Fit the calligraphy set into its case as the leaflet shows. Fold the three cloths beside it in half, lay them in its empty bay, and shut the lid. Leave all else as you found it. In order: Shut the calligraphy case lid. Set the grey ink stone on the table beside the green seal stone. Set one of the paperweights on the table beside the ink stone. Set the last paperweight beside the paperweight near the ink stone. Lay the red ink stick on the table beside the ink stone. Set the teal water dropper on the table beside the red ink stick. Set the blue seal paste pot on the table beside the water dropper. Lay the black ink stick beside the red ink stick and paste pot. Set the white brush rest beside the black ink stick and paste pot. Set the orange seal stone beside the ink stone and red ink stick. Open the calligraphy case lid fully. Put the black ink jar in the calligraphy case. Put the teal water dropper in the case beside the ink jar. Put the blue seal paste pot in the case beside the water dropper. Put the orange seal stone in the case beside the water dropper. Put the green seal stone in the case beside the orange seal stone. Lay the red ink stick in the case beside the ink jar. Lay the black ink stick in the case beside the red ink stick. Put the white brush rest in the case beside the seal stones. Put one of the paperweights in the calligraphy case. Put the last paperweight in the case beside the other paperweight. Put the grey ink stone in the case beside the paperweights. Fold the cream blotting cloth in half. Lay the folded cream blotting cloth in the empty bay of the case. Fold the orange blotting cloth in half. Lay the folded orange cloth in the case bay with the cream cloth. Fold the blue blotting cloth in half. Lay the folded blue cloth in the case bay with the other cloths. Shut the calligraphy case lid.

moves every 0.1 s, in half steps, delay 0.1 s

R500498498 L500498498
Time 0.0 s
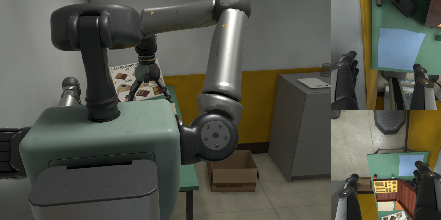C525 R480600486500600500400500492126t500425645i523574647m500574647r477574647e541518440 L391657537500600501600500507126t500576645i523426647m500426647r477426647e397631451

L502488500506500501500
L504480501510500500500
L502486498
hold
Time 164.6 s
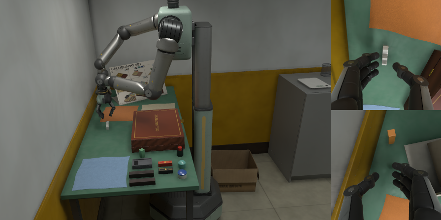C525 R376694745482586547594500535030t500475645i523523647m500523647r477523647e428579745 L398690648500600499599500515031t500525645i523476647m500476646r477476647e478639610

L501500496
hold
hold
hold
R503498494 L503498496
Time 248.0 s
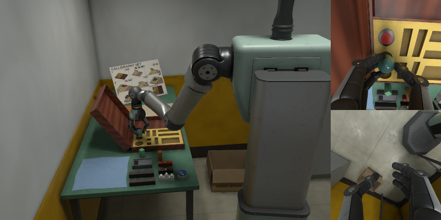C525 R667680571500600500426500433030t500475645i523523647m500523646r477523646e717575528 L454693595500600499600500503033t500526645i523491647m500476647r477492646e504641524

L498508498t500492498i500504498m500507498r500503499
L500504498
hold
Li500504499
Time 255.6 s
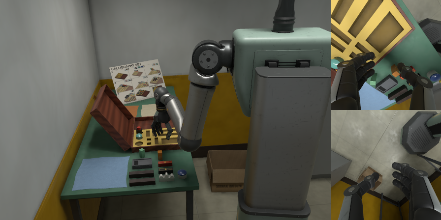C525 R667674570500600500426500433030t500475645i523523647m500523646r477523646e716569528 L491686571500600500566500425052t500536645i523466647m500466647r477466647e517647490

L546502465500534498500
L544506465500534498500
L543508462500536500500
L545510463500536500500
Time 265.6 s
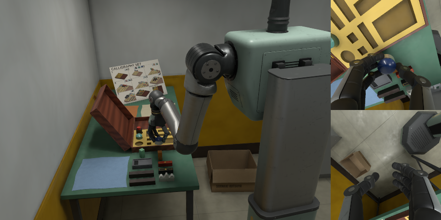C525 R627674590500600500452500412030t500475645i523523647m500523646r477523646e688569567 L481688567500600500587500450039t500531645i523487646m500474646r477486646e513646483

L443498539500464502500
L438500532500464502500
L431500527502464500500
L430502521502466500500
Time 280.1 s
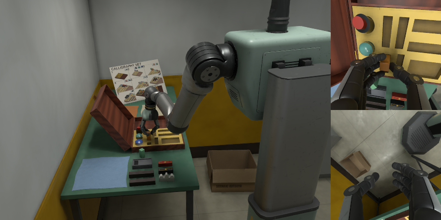C525 R627674590500600500452500412030t500475645i523523647m500523646r477523646e688569567 L469692590489599499599511505017t500515644i523491644m500481647r477492644e506636508

L500508498
L501506496
L501504496
L498502498
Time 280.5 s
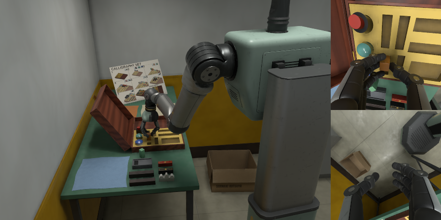C525 R627674590500600500452500412030t500475645i523523647m500523646r477523646e688569567 L469694590489599499599511505017t500515644i523491644m500481647r477492644e507636508

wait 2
L500498498
hold
Lt500494499m500512496
Lt500498500m500504499
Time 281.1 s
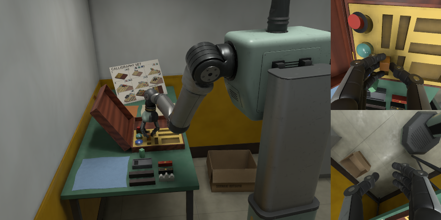C525 R627674590500600500452500412030t500475645i523523647m500523646r477523646e688569567 L469694590489599499599511505017t500516644i523491644m500481647r477492644e507636508

Lt500500499m500499500
Lt500500499i500499500r500499500
Lt500501499i500498500m500499500r500498500
hold
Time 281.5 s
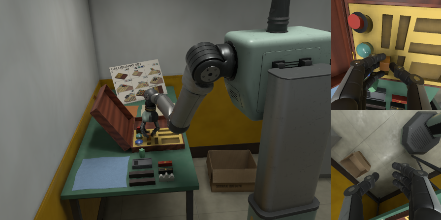C525 R627674590500600500452500412030t500475645i523523647m500523646r477523646e688569567 L469694590489599499599511505020t500517644i523491644m500479648r477492644e507636508

Lt500503500i500496500m500498499r500496500
Lt500507500i500490501m500495499r500490501
Lt500507501i500489502r500488502
Li500491502m500498500r500490502
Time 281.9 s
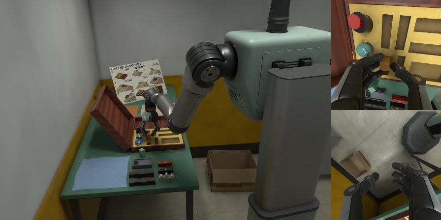C525 R627674590500600500452500412030t500475645i523523647m500523646r477523646e688569567 L469694590489599499599511505027t500521644i523484645m500476647r477485645e507636508

Li500494501r500494501
Lt500502501m500501500
Lt500502500r500498500
hold
hold
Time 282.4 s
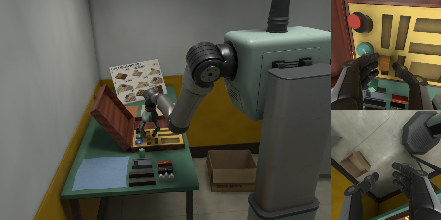C525 R627674590500600500452500412030t500475645i523523647m500523646r477523646e688569567 L469694590489599499599511505033t500525645i523477646m500475647r477477646e507636508

L500488498t500503500i500497501m500498500r500497501
L500478498
L501470496i500497500
L499466492500498500500r500499500
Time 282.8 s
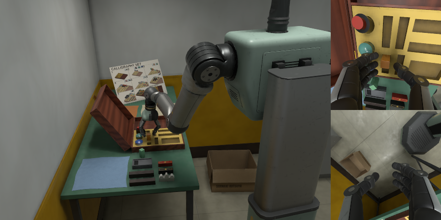C525 R627674590500600500452500412030t500475645i523523647m500523646r477523646e688569567 L469690590489599499599511505036t500528645i523474647m500474647r477474647e506636507

L495470481500490500500
L491482470500480500500
L489492458500472500500
L486500447500466500500
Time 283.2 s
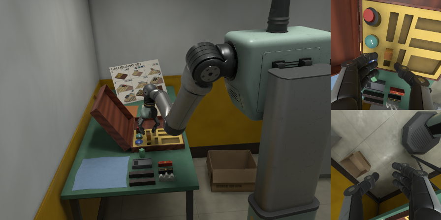C525 R627674590500600500452500412030t500475645i523523647m500523646r477523646e688569567 L467686584489599498598511519037t500528645i523473646m500473647r477474647e502637503

L487502445500464500500
L485502445500464500500
L485504443500464500500
L485504445500466500500
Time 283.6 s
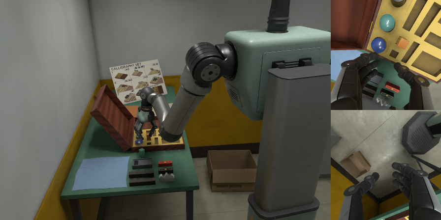C525 R627674590500600500452500412030t500475645i523523647m500523646r477523646e688569567 L464687572490599495589511545037t500528645i523473646m500473647r477474647e498639494

L486508449500468500500
L485514453500470500500
L490518464500478500500
L490516474498486500500
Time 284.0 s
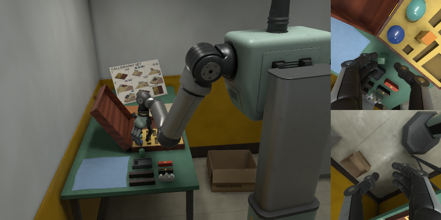C525 R627674590500600500452500412030t500475645i523523647m500523646r477523646e688569567 L461689563491599494578511561037t500528645i523473646m500473647r477474647e497640488

L495512483498492500500
L496508489500494500500
L497504491
L499502494500498500500
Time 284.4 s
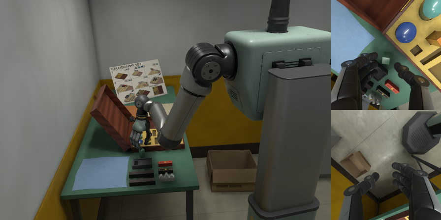C525 R627674590500600500452500412030t500475645i523523647m500523646r477523646e688569567 L460692560492599493574511567037t500528645i523473646m500473647r477474647e497641486

hold
hold
hold
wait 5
L500508498
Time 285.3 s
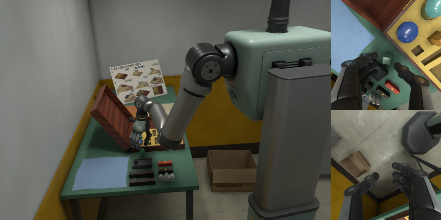C525 R627674590500600500452500412030t500475645i523523647m500523646r477523646e688569567 L460693559492599493574511567037t500528645i523473646m500473647r477474647e497641486

L502518498500502500500
L502524498500504500500
L500524498502504502500
L502518498502504500500
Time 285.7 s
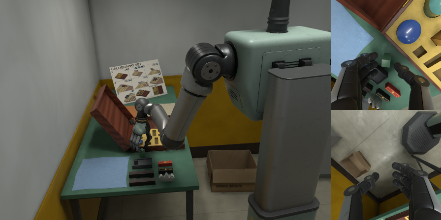C525 R627674590500600500452500412030t500475645i523523647m500523646r477523646e688569567 L460697560492599493575511566037t500528645i523473646m500473647r477474647e500642487

L503512496
L502508498500502500500
L500506498
hold
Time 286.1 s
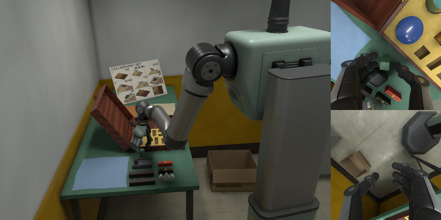C525 R627674590500600500452500412030t500475645i523523647m500523646r477523646e688569567 L460700560492599493576511564037t500528645i523473646m500473647r477474647e503643487

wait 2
Lt500496500i500503500m500505500r500504500
Lt500493500i500507500m500508500r500508500
Lt500490500i500510500m500511500r500511500
Lt500488500i500511500m500506500r500511500
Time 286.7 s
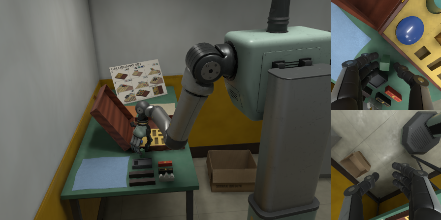C525 R627674590500600500452500412030t500475645i523523647m500523646r477523646e688569567 L460700560492599493576511564028t500524645i523477646m500478647r477479647e503643488

Lt500495500i500505500m500507499r500506500
Lt500499500i500505500m500502499r500504500
Lt500497498i500501499m500505498r500502499
Lt500491497i500503499m500507498r500503498
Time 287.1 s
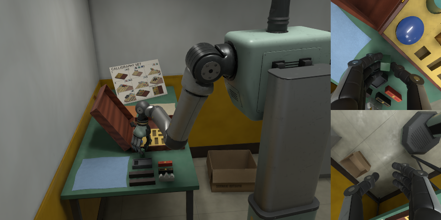C525 R627674590500600500452500412030t500475645i523523647m500523646r477523646e688569567 L460700560492599493576511564019t500519646i523485647m500482648r477486647e503643488

Lt500486494i500504498m500508497r500505497
Lm500509497r500505498
Lt500488496i500503499m500511497
Lt500491497m500513496
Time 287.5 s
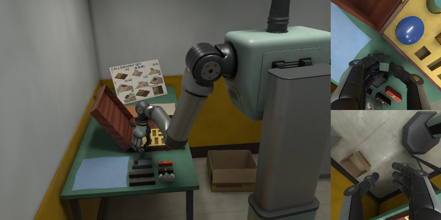C525 R627674590500600500452500412030t500475645i523523647m500523646r477523646e688569567 L460700560492599493576511564017t500515644i523489645m500480648r477491644e503643488

Lm500515495
Li500501500m500516495
hold
L500494498
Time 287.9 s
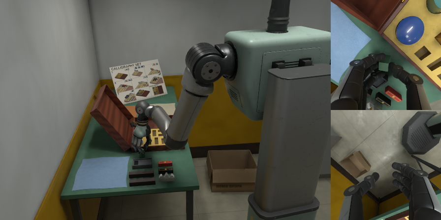C525 R627674590500600500452500412030t500475645i523523647m500523646r477523646e688569567 L460700560492599493576511564017t500514644i523490644m500479648r477493644e503643488

L500484498
L500472498
L500462498
L502454500500502500500
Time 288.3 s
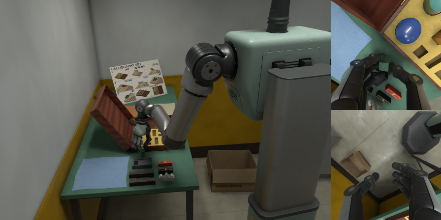C525 R627674590500600500452500412030t500475645i523523647m500523646r477523646e688569567 L460696560492599493576511564017t500514644i523491645m500480648r477493644e500642486

L504446503500504500500
L506454511498514502500e466484507
L513476522498526502500e487490518
L518492529500532502500
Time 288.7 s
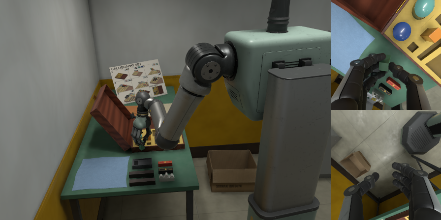C525 R627674590500600500452500412030t500475645i523523647m500523646r477523646e688569567 L461686562490599493581512558017t500514644i523491645m500480648r477493644e494639486

L521496532500536502500
L521496532500536502500
L519498531500536502500
L519498531500536502500
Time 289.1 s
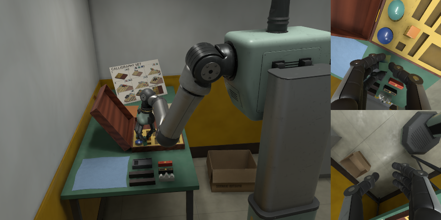C525 R627674590500600500452500412030t500475645i523523647m500523646r477523646e688569567 L465686569487599496593514534017t500514644i523491645m500480648r477493644e497640490

L517496531502536502500
L518500527502532502500
L513504522500524502500t500493497
L510508516500516500500
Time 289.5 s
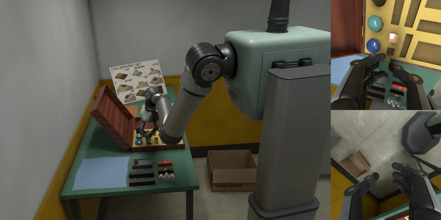C525 R627674590500600500452500412030t500475645i523523647m500523646r477523646e688569567 L469686575484599499598516512017t500514644i523491645m500480648r477493644e499640492

L505512509502510500500
L502512502
L500510500
L498508500
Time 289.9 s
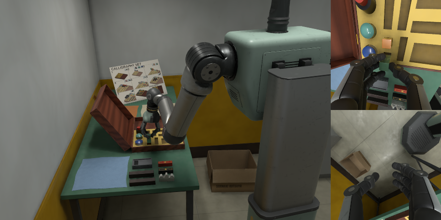C525 R627674590500600500452500412030t500475645i523523647m500523646r477523646e688569567 L470689578484599500599516504017t500515644i523491645m500480648r477493644e502640494

L498504500
L500502500
hold
hold
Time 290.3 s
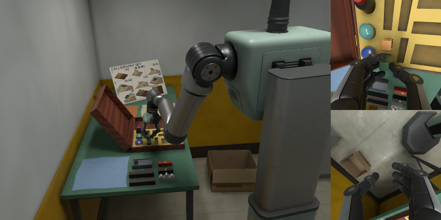C525 R627674590500600500452500412030t500475645i523523647m500523646r477523646e688569567 L470691578484599500599516504017t500515644i523491645m500480648r477493644e503641495

hold
Lt500491497m500516494r500501500
hold
hold
hold
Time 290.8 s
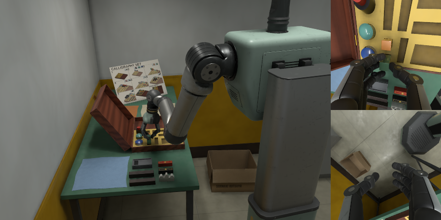C525 R627674590500600500452500412030t500475645i523523647m500523646r477523646e688569567 L470690578484599500599516504017t500515644i523491645m500481648r477494644e503641495

hold
L499498496500498500500
L497500495t500492497
L498502498
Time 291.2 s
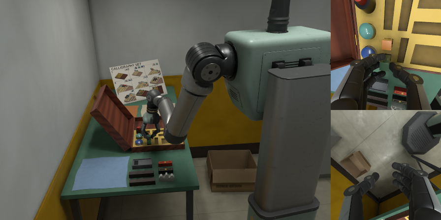C525 R627674590500600500452500412030t500475645i523523647m500523646r477523646e688569567 L469691578484599500599516505017t500515644i523491645m500481648r477494644e503641494

L500504498
L500508498r500499500
L501510496
L500510498
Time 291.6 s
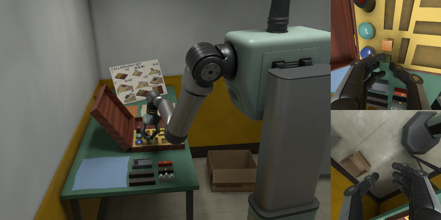C525 R627674590500600500452500412030t500475645i523523647m500523646r477523646e688569567 L469692578484599500599516505017t500515644i523491645m500481648r477494644e504641495

L500508498
L500504498
L500502498
hold
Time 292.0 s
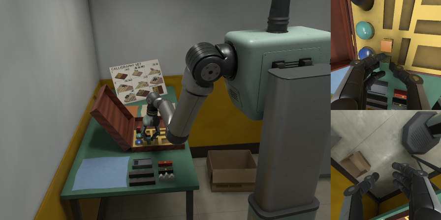C525 R627674590500600500452500412030t500475645i523523647m500523646r477523646e688569567 L469694578484599500599516505017t500515644i523491645m500481648r477493644e505641495

hold
hold
Lt500496499m500508498
Lt500499500m500501500
Lt500501500i500499500m500499500r500499500
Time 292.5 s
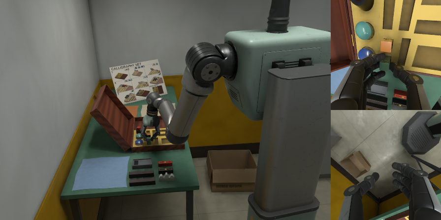C525 R627674590500600500452500412030t500475645i523523647m500523646r477523646e688569567 L469694578484599500599516505018t500516645i523491645m500480648r477493644e505641495

hold
Lt500501499i500498500m500500499r500498500
Lt500501499i500498500m500499499r500498500
Lt500505499i500494500m500495499r500494500
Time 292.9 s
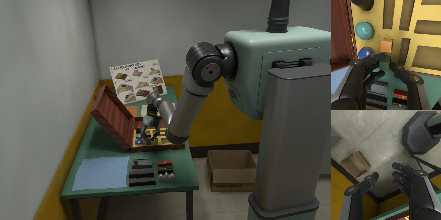C525 R627674590500600500452500412030t500475645i523523647m500523646r477523646e688569567 L469694578484599500599516505021t500517645i523489645m500479648r477492644e505641495

Lt500509500i500489501m500493499r500487501
Lt500507501i500490502m500496500r500487502
Li500492502m500499500
Lm500502500r500495502
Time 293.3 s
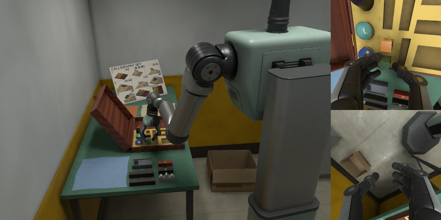C525 R627674590500600500452500412030t500475645i523523647m500523646r477523646e688569567 L469694578484599500599516505033t500524645i523480646m500473647r477480645e505641495

hold
Lt500501500m500502500
Li500499500r500499500
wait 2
L500490498
L500480498
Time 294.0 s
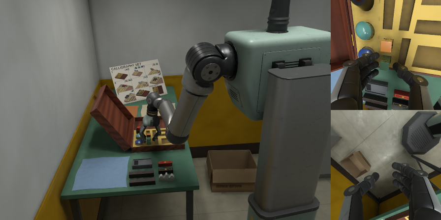C525 R627674590500600500452500412030t500475645i523523647m500523646r477523646e688569567 L469694578484599500599516505032t500525645i523476647m500476647r477476647e505641495

L500468498
L501464496500502500500
L504468488498510500500
L509478479498518500500
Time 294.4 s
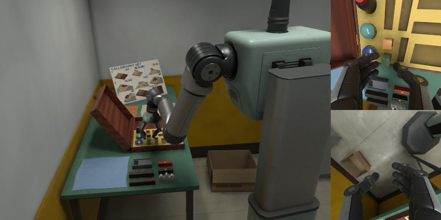C525 R627674590500600500452500412030t500475645i523523647m500523646r477523646e688569567 L470688578484599500599516503032t500525645i523476647m500476647r477476647e501640493

L512488474498526498500
L515498468498532498500
L518502466498536498500
L518502466498536498500
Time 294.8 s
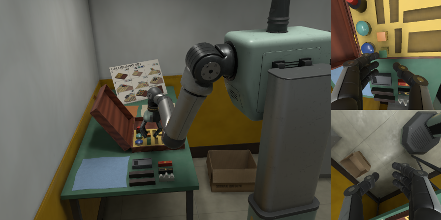C525 R627674590500600500452500412030t500475645i523523647m500523646r477523646e688569567 L472686573485599502598515485032t500525645i523476647m500476647r477476647e502642488

L518502466498536498500
L518502466498536498500
L516502466498536498500
L516502464498534498500
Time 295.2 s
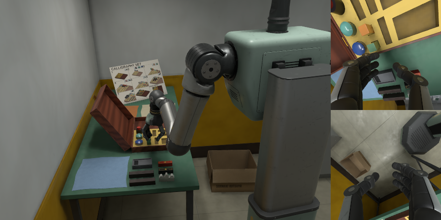C525 R627674590500600500452500412030t500475645i523523647m500523646r477523646e688569567 L476686566487599505590514459032t500525645i523476647m500476647r477476647e506645479

L518502464496534497500
L518502466496536497500
L517502468498536498500
L518504466498536498500
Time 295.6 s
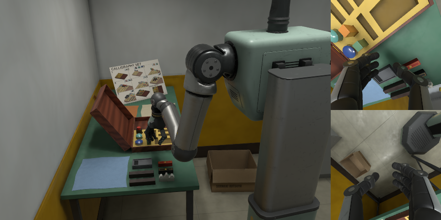C525 R627674590500600500452500412030t500475645i523523647m500523646r477523646e688569567 L480687559490599506576511436032t500525645i523476647m500476647r477476647e511647472

L516506466498536500500
L515508468498536500500
L515510468498536498500
L517512470498536498500
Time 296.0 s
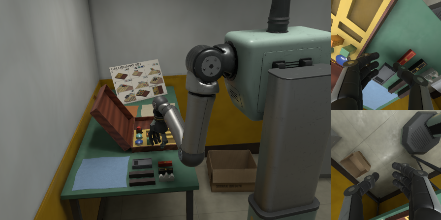C525 R627674590500600500452500412030t500475645i523523647m500523646r477523646e688569567 L483689552493599507556510417032t500525645i523476647m500476647r477476647e518648465

L517512470498534498500
L517512470498536498500
L517512470498536498500
L515512470498534498500
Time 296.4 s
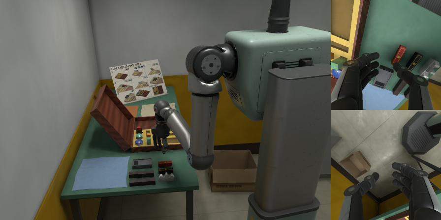C525 R627674590500600500452500412030t500475645i523523647m500523646r477523646e688569567 L487691546496600507531508405032t500525645i523476647m500476647r477476647e526648460

L514512474498530500500
L512512478498524500500
L509512483498516498500
L506512487500510498500
